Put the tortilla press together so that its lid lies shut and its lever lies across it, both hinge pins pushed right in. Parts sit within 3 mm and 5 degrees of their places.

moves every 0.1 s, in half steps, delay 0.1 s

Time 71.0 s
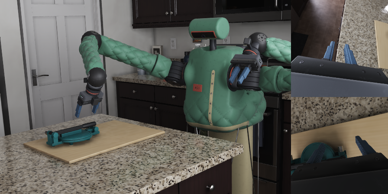C510 R423598708464586535570500571101e423516808 L583556623444564447431500572029e732566657

R563420542
R563432540
R556448536
R543460529
R525476517
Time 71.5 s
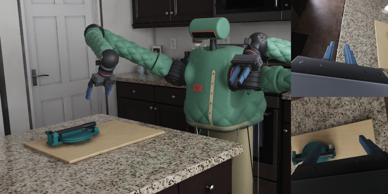C510 R437580716464586535570500571110e426507817 L583556623444564447431500572029e731566656

hold
hold
hold
hold
R501498504
hold
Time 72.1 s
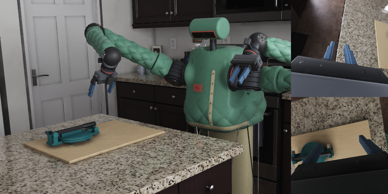C510 R439579717464586536570500571110e426505818 L583556622444564447431500572029e731566656

R501498504
R502498502
hold
hold
hold
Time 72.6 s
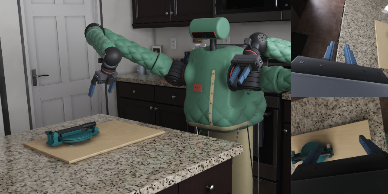C510 R440579717464586536570500571110e427505818 L583556623444564447431500572029e731566656

hold
hold
hold
hold
hold
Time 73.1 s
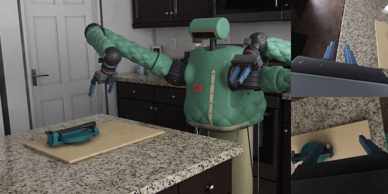C510 R440579717464586536570500571110e427505818 L583556623444564447431500572029e731566656

hold
hold
hold
hold
hold
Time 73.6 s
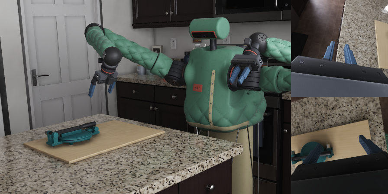C510 R440579717464586536570500571110e427505818 L583556623444564447431500572029e731566656

done
